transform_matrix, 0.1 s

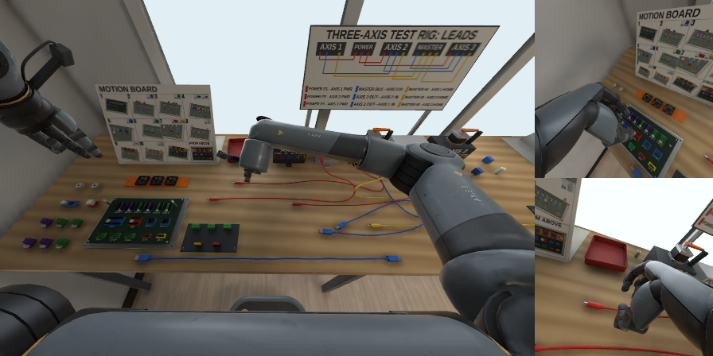R 541 66 62, 2 25 -97, 96 -28 -6, 11, tips 17 27 108, 26 66 109, 6 44 75, -13 40 66. L 422 401 284, -2 -25 -97, -41 -88 23, 20, tips 16 -28 124, 25 -65 124, 6 -65 124, -13 -41 66. Base. Camera 126 1 558, 62 0 -78, 1 -100 0
right matrix: 0.287 0.958 0.017 0.541 0.926 -0.282 0.252 0.066 0.246 -0.056 -0.968 0.062; gripper: 0.011; thumb: 0.017 0.027 0.108; index: 0.026 0.066 0.109; middle: 0.006 0.044 0.075; ring: -0.013 0.040 0.066
left matrix: 0.911 -0.413 -0.015 0.422 -0.403 -0.880 -0.250 0.401 0.090 0.234 -0.968 0.284; gripper: 0.020; thumb: 0.016 -0.028 0.124; index: 0.025 -0.065 0.124; middle: 0.006 -0.065 0.124; ring: -0.013 -0.041 0.066
base: 0.000 0.000 0.000

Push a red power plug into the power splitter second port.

right matrix: 0.319 0.947 0.026 0.541 0.915 -0.315 0.251 0.078 0.246 -0.056 -0.968 0.048; gripper: 0.012; thumb: 0.017 0.026 0.108; middle: 0.006 0.044 0.074
